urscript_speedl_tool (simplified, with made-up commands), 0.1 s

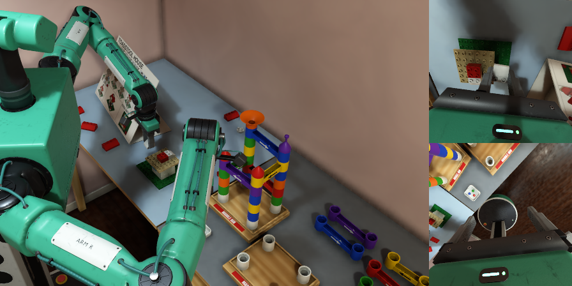R -15 866 792, 0 100 0, 8 0 -100, 110. L -222 1112 1293, -1 100 0, -54 -1 84, 30. Base. Camera 1234, 1 65 76, 100 -2 0

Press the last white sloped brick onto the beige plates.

right: speedl(in_tool([0.000, 0.000, 0.000, 0.00, 0.00, 0.00]), a=5)
right: rq_move(0)
left: speedl(in_tool([0.041, -0.171, -0.007, 0.02, -0.02, -0.23]), a=5)
left: rq_move(210)
set_base([0.000, 0.000, 0.00])
